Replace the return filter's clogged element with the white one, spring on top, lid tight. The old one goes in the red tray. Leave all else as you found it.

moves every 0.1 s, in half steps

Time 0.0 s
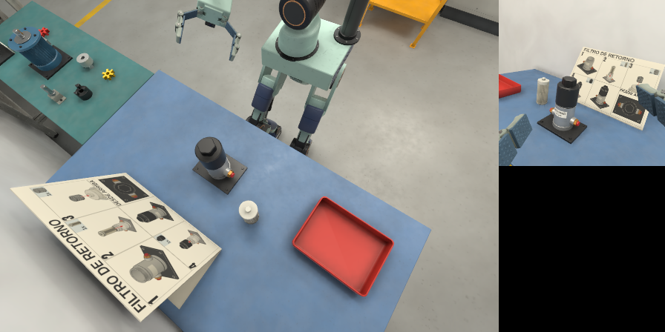C569 R465621383488507401410458508138e505536438

hold
hold
Re507500515
Re513502525
Re513502525
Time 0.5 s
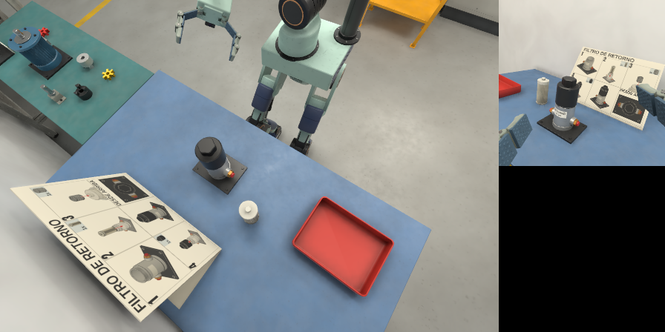C569 R465621383488507401410458508138e506536441

Re511502521
Re512502523
Re515504524
R500496488509500499500
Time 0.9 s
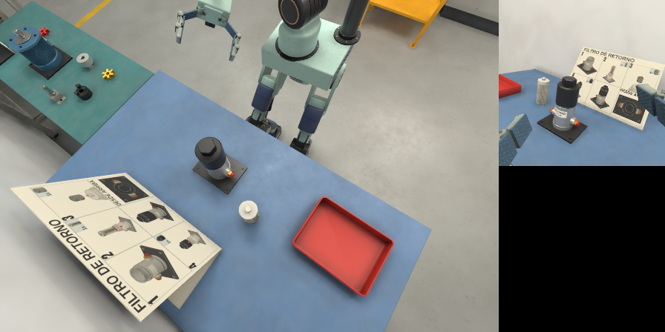C569 R465621383488507401410458508138e509536446

R500490469523500495500
R500486448536502494500
R500484436545502493500
R500500500500500500500
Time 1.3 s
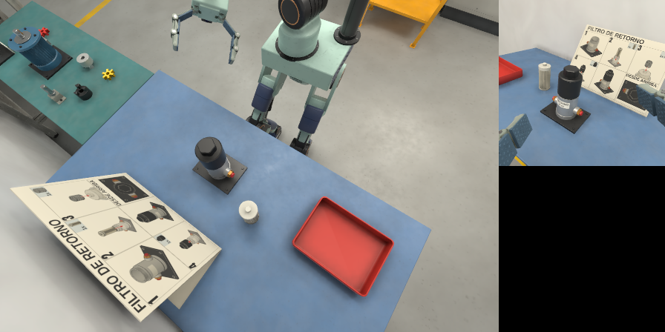C569 R465618373489531406408461498138e527529422

hold
hold
hold
hold
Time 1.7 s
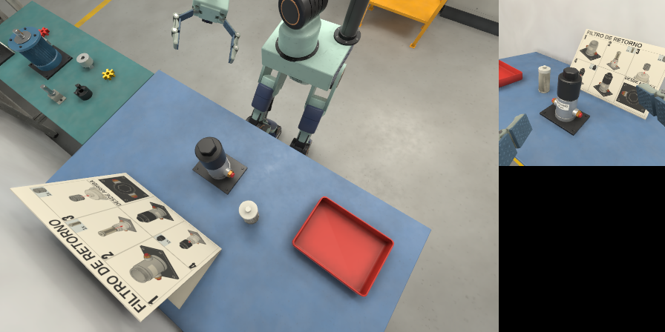C569 R465619376489523403409460501138e520531430

R497500502500500500460
R483500485502500499460
R464502466506500498460
R442504449511502498466
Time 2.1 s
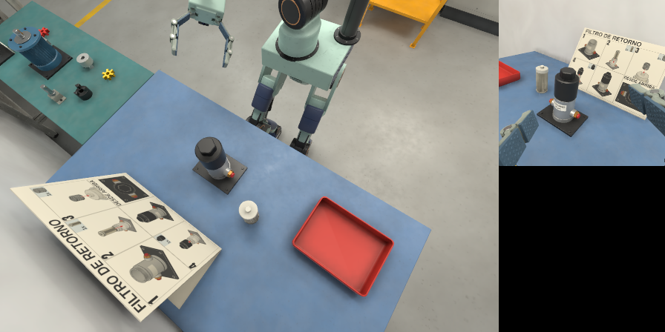C569 R461619373489525404408460500117e519531430

R429506436513502499500
R422504429515502498500
R421504427518502498500
R429502422522504498500
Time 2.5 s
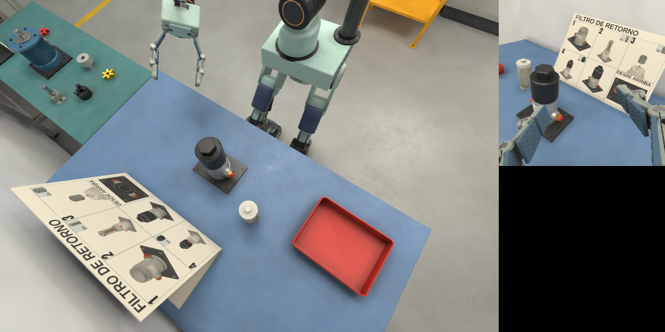C569 R447620360490534407407462496096e513532429

R438502416527506497500e484502486
R457498416531506497500
R477494422535506495500
R501490431537504495500
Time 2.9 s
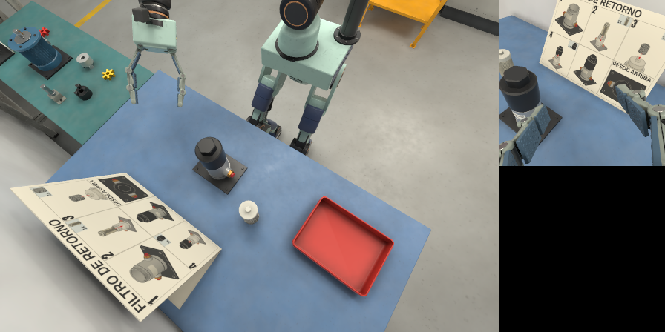C569 R436620340491556418406468489096e511532424

R516490440537504495500
R528490451536504496500
R537492458536504496500
R541494460535504495500
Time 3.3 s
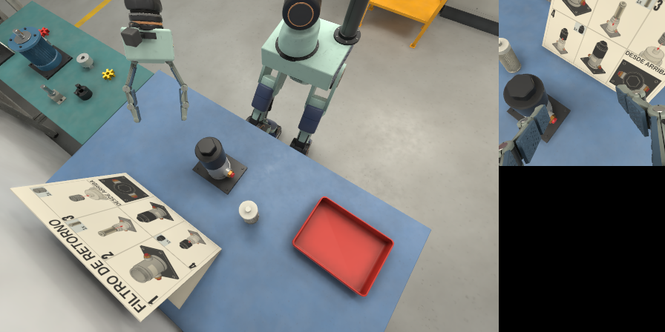C569 R442619329492577437405476483096e516531418

R542496462536504494500
R542500469536504494500
R543502471536504494500
R542504476536504494500
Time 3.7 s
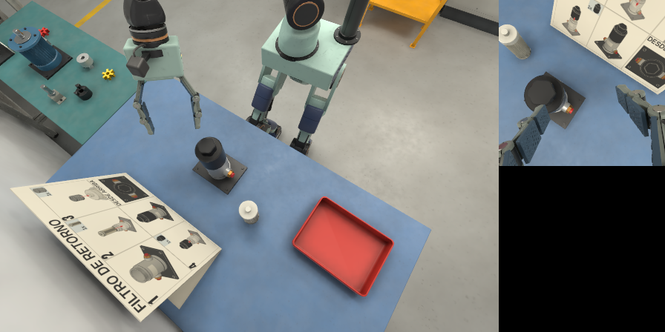C569 R450618323494590457403484480096e513532412

R542506476536504494500
R541506479536502494500
R542506481536502494500
R539508483532504494500
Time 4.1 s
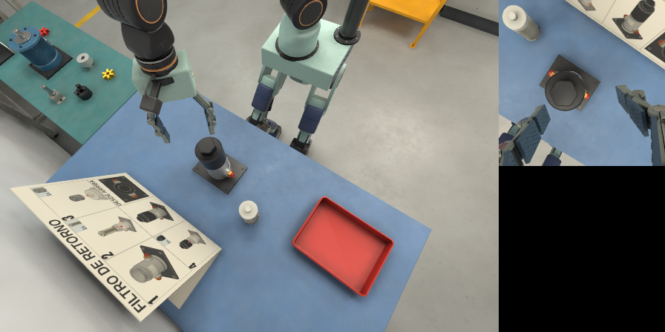C569 R461620317498599487402495479096e505536402

R532508487527502495500
R519504493517500497500
hold
hold
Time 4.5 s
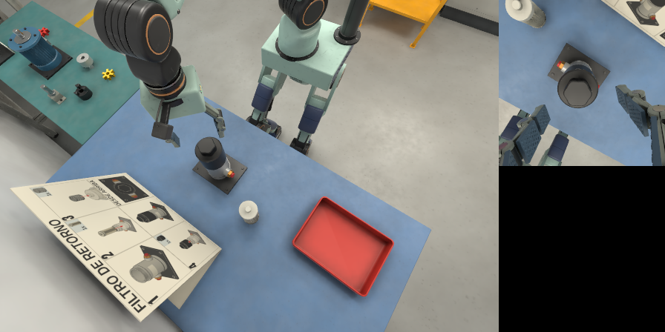C569 R465621316500600500402500479096e501539395

hold
R508524497e492504503
R512548497499500498500
R508568497
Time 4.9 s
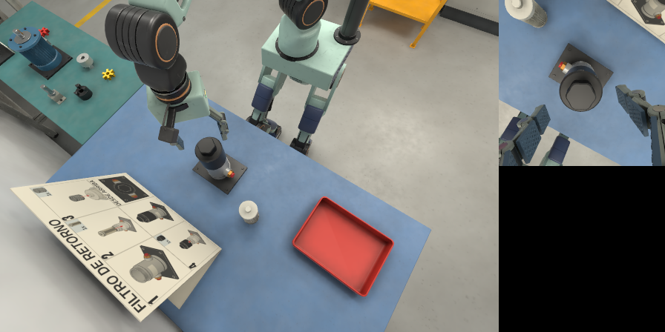C569 R466626315500600500402500479096e500540395

R502574499
R500564500
R500546500500500500500
R502528499
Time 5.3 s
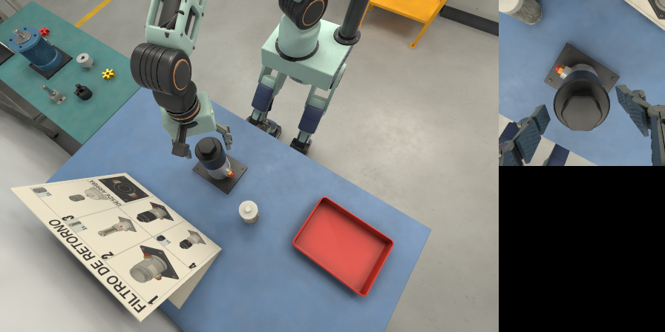C569 R467638315501600500402501480096e497542393

R500514500
hold
hold
R500500500500500500460
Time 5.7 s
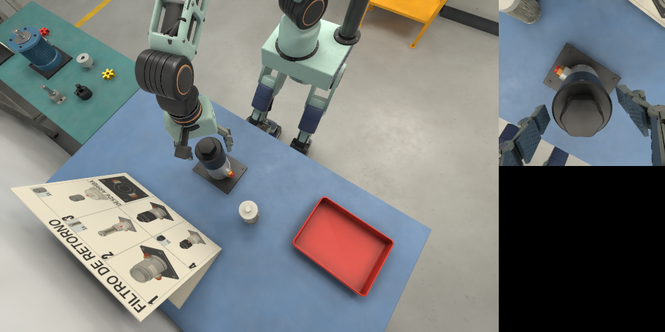C569 R467641315501600500402501480096e497542393

R500500500500500500460
R500500500500500500460
R500500500500500500460
R500500500500500500460
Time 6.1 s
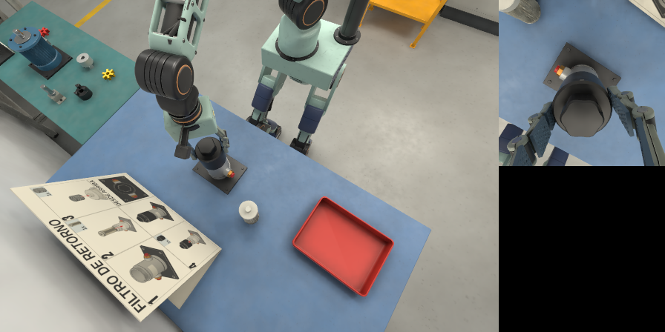C569 R467641315501600500402501480074e497542393

R500500500500500500490
R500500500500500500490
R500500500500500500490
hold
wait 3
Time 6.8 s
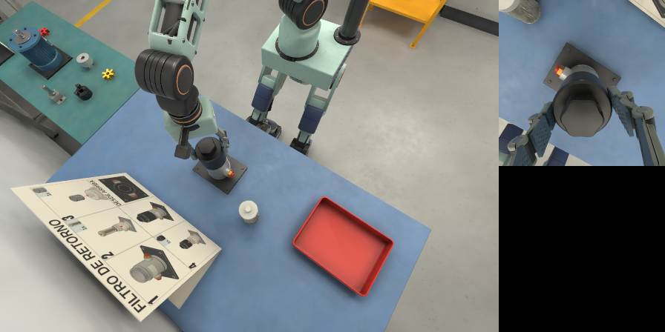C569 R467641315501600500402501480074e497542393

R500500500500476500500
R500500500500450500500
R500500500500418500500e478508509
R500500500500392500500
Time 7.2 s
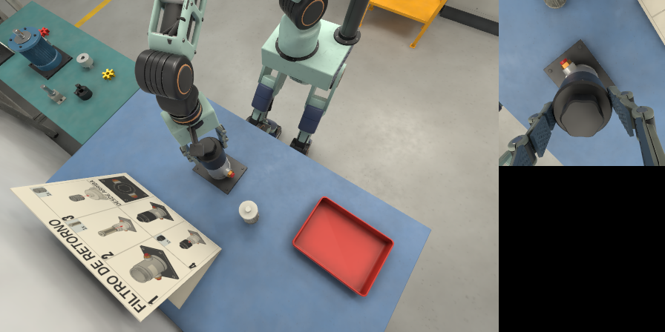C569 R467641315501600500421501439074e495543394

R500500500500380500500
R499500498500380500500e468514513
R499502498500380500500
R499502498500382500500e464518514
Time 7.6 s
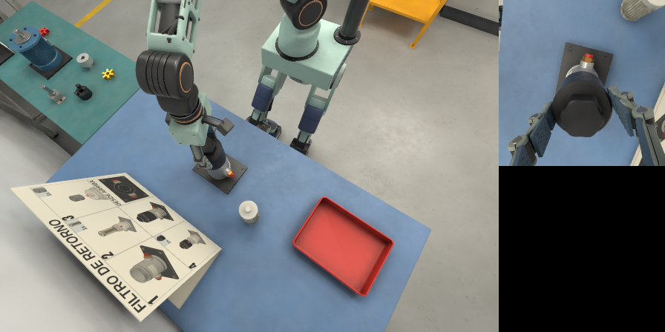C569 R467641316501600500499500400074e488545396

R499502498500382500500
R498502497500382500500e462522515
R500502496500380500500
R500502496500380500500e460528511
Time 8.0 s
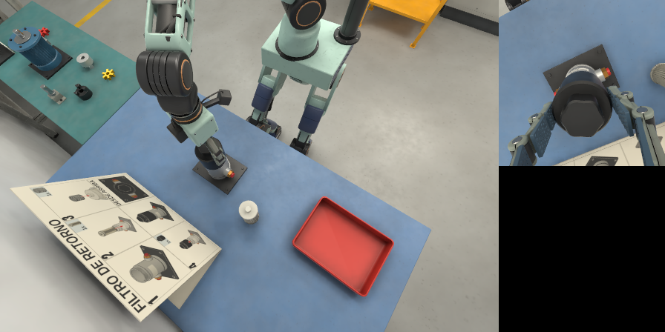C569 R467641316501600500577500436074e481550400

R500502496500382500500
R501502494500382500500e460534508
R501502494500380500500
R501502494498380501500e461538506
